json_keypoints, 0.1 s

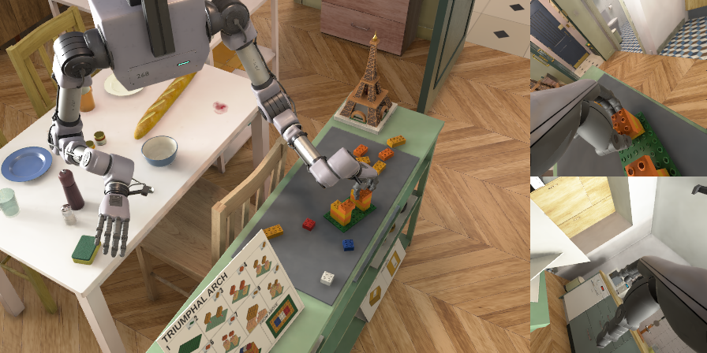R 455 -289 1103, 54 -45 -71, 79 -1 61, 96, tips 15 -12 123, 26 105 124, 5 106 125, -16 106 122, -40 102 103. L 410 515 881, 0 -2 -100, 27 -96 2, 41, tips 14 -17 124, 23 -73 125, 5 -72 124, -12 -42 56, -28 -39 51. Base. Camera 1493 -302 2356, -63 27 -72, 42 91 -3
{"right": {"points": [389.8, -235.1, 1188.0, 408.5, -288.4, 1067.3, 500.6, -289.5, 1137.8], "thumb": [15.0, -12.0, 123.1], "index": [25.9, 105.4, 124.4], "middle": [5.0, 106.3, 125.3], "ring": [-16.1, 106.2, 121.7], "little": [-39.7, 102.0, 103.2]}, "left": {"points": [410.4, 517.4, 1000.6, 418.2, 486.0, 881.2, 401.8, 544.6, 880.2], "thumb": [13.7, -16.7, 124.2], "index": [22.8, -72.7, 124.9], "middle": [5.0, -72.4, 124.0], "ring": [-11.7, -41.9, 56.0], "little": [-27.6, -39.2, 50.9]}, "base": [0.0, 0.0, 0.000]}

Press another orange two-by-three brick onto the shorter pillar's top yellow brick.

{"right": {"points": [388.9, -237.1, 1188.8, 407.7, -290.6, 1068.2, 499.8, -291.6, 1138.7]}, "left": {"points": [408.4, 514.6, 990.1, 413.5, 488.4, 870.9, 401.0, 533.0, 869.5], "thumb": [16.2, -40.8, 118.2], "index": [22.3, -61.7, 122.4], "middle": [5.0, -61.5, 121.0], "ring": [-11.7, -42.9, 56.0], "little": [-27.6, -40.2, 50.9]}, "base": [0.0, -0.1, 0.000]}
